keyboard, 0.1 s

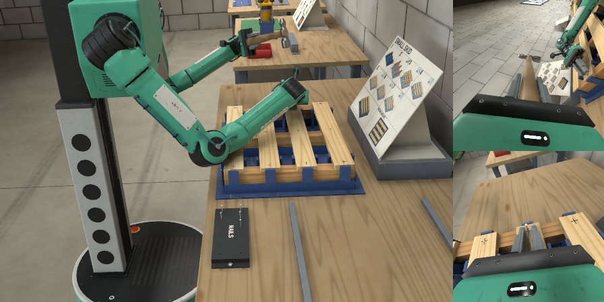R 203 651 1678, 9 52 85, 99 -1 -11, 14. L 92 466 1903, 38 -31 -87, 13 95 -29, 32. Base. Camera 749, -3 45 89, 100 6 0

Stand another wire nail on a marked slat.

L> d1 f2 s2 i1 x32
